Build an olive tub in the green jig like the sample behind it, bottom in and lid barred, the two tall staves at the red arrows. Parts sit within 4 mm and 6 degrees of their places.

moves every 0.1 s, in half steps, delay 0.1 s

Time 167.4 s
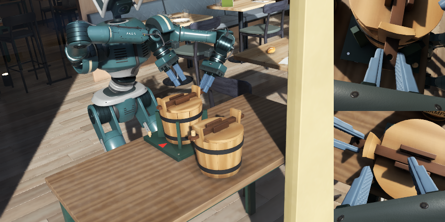C524 R503631603545587480459500409055e416565577 L524645610449578463442501581020e562614703

L493500495
hold
hold
L502498502
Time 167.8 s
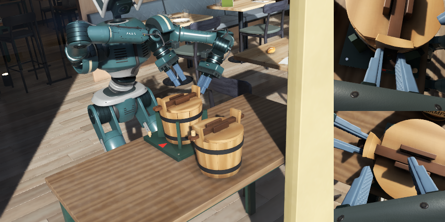C524 R503631603545587480459500409055e416565577 L522645608449578463442501581020e562615701

L503500504500500500513
L502500502
hold
hold
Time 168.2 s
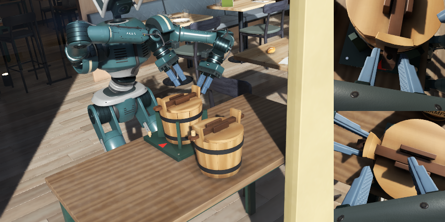C524 R503631603545587480459500409055e416565577 L522645608449578463442501581032e562615701

R496500499500500500472 L502498502
R475498497501496504500 L510484508
R448494494502492510500 L518472517502498500500
R415490493503486516500 L511470532511488496500
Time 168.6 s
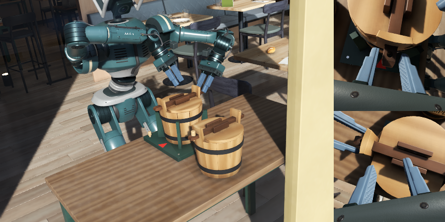C524 R500631603544588481460500408038e414565576 L524643609449577463442501581033e562614702

R390488490504482520500 L498478547520472490500e506466529
R373492487506478521500 L471500557529456484500e506466527
R369506488507478523500 L449524562535442481500e504472509
R386546491506480521500 L440538564534434479500
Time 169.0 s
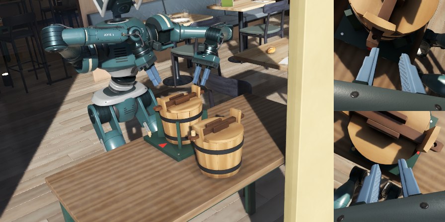C524 R476629600534594489473499404027e394566572 L520640620465587466424494564033e563608708

R411584492505484515500 L441542561528432478496
R448614494504490509500e472554485 L449562549521442481500
R479628498e511550483 L463588536514456487500
R496628501 L479600519507474493500
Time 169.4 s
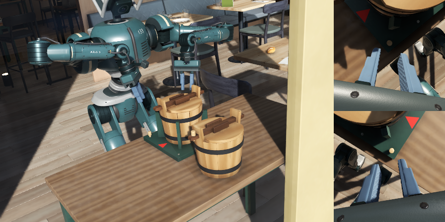C524 R460648599526597496483500401027e380576570 L509652631493596473403499524029e563606702

R500620502 L493596504
R500594500 L497578496
R500566500 L500556498
R500534500 L500528500
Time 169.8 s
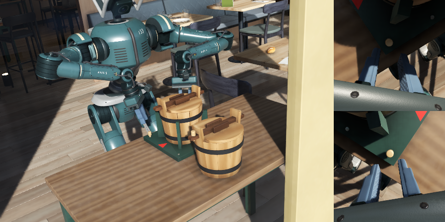C524 R460671599525597496483500401027e386588566 L507671632497597474401501516029e561616699

L500508500
R500500500
hold
R500502500 L500502500
R504514499 L499514496
R507528496 L498528492500498500500e499508494
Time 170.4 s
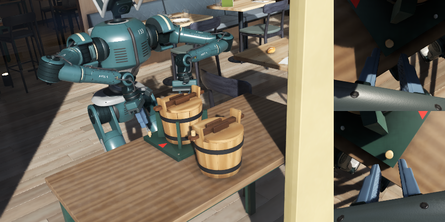C524 R460674599525597495483500401027e387591566 L507673632497597474401501517029e561618700

R509536496 L500538490
R510538498 L500538488
R510534498e522516499 L498534490
R508528498500500500472 L499526494500500500472
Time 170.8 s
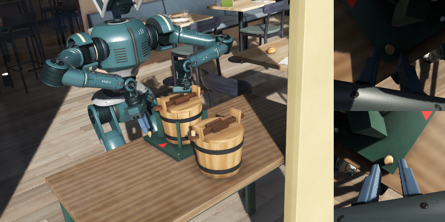C524 R461681599525597495483500401027e390596565 L507680630497597474401501516029e560620698

R504514499 L501514496
L500506498
R500500500
R500498500 L500498500
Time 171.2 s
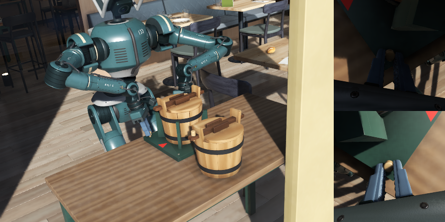C524 R462684599525597495483500401014e392597565 L507684629497597474401501516014e559622697

R500482498 L500482500
R502462498 L500464500
R502448498500496500500 L502448498500504500500
R505436493500492500500 L507436493500508500500
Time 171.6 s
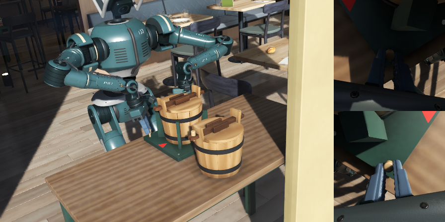C524 R463681598525597495483500401013e391595565 L507680629497597474401501516014e560621697

R509414486500486500500 L510414488500514500500
R513390483500482502500e476434513 L513390483500518500500e509438492
R514378479500478502500e475434515 L516376478502522500500
R517374474500474500500e475444517 L519372474502526500500
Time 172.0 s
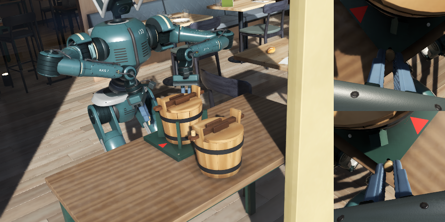C524 R464662596525597498492500400013e386584567 L509662627495596474403501525014e562611696

R523378465500464500500 L525378464502538500500
R531388453500450502500 L535390454500550500500
R542422438500436502500 L545422442500564500500
R547462433500428500500 L550460437500570500500
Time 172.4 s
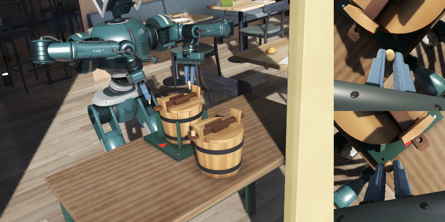C524 R469636588524597504519500402013e383575570 L514636620488597478413501550014e562599692

R536500446500444498500 L540498449500556500500
R522518467500466498500 L526518468498534500500
R509516486500484498500e512506498 L512516487498516498500
R503506495500494500500 L504508497
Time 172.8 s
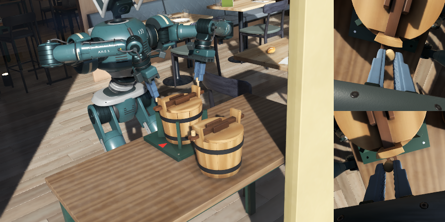C524 R477633577521597515556500417013e390579568 L522632609480597484440500580014e560600685

hold
hold
R496508499 L502506502
R494512499 L505510505
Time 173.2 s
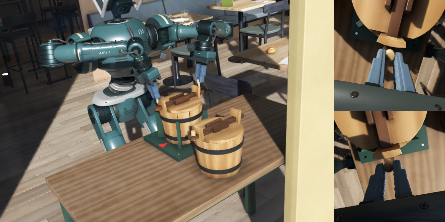C524 R477634576521597515558500418013e391579568 L523633609480597484441501581014e560600685

R494512499 L505510505
R498508498 L502508502
R502510500 L498510498
R505512503 L495512497
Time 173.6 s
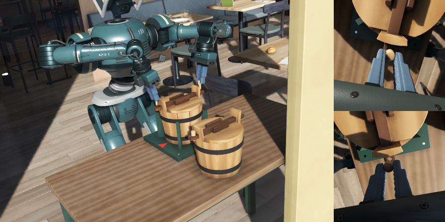C524 R476636576520597515558501418013e390580568 L524635609480597484441501581014e560601686

R505512503 L495512497
R502510502 L498510498
R500510500 L500510500
R498514498 L502512500
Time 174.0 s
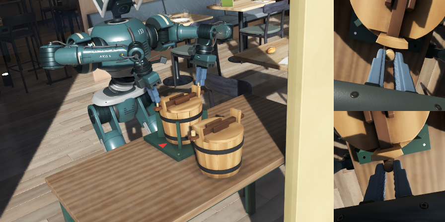C524 R477638577521597515558500418013e390581567 L523637609480597484441501581014e560602685

L502512500
hold
hold
hold
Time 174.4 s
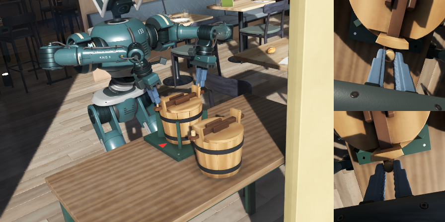C524 R477639577521597515558500418013e390581567 L523638609480597484441502581014e560603686

R500518500 L500516500
R500528500 L500528502
R498534498 L502534502
R498536498 L502534500
R498534498 L502530500
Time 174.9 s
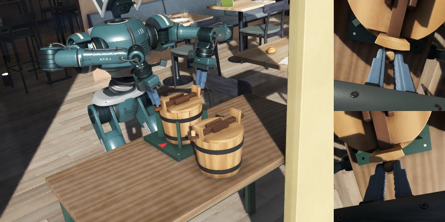C524 R477641577521597515558500418013e390582567 L523640609480597483441502581014e560604686

R500530498 L502528500
R500528498
R500524498 L502524500
R500512498 L502512500
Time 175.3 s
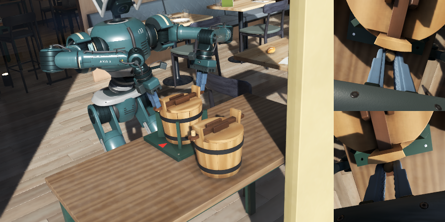C524 R477643577522596515558499418013e390584567 L523642609480596483441502581014e560605686

R500500498 L502500500
R500498498 L502498500
hold
hold
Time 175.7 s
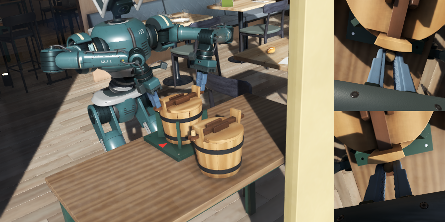C524 R477643577521597515558500418013e390584567 L523642609480597484441501581014e560605686

R498498498498500500512 L502498500500500500512
hold
R500500500
Re502492502
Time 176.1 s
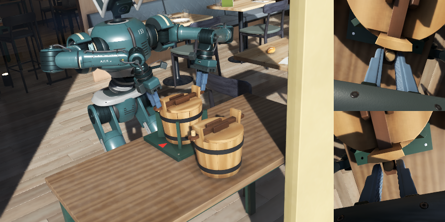C524 R476643577521597515558500418025e390583567 L523642609480597484441501581023e560605686

R498490498 L502490502
R493468495 L505470505e503476505
R477450486 L518448519e508468517
R452438477 L539436539
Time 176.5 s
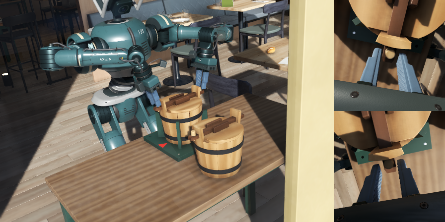C524 R476640576521597515558500418025e390581567 L524639609480597484441501581026e560603686

R430436469e433484512 L553438557
R415444464e423492514 L561446567
R420460468e430496517 L558460564
R437474474e448502515 L545472550
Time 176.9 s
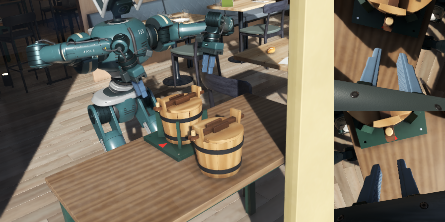C524 R465628571521597514558500418025e376579570 L532627618480597484441501581026e563597698

R462482483 L529482531
L513492514
hold
hold
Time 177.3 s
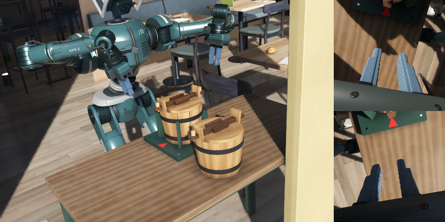C524 R453623566521597515558500418025e368579572 L540622628480597484441501581026e564596705

R500502500
hold
hold
hold
